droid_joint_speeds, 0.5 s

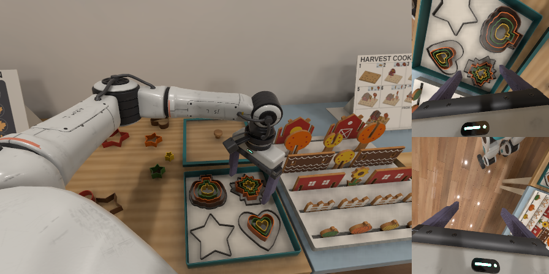R joints 155 78 -118 118 -61 115 -102, 300 -369 323, 0 0 -100, 56 83 0, 128. L joints 77 39 -85 92 -100 87 -138, 494 196 37, 0 0 -100, 18 98 0, 114. Torso joints 398. Base. Head 40 40. Camera 135 55 526, 58 49 -64, 65 -76 0

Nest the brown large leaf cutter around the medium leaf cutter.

[0.00, 0.00, 0.00, 0.00, 0.00, 0.00, 0.00, 0.00, 0.09, 0.37, 0.07, 0.27, 0.05, 0.16, 0.19, 0.11, 0.000, 0.000, 0.000, 0.000, 0.00, 0.00]
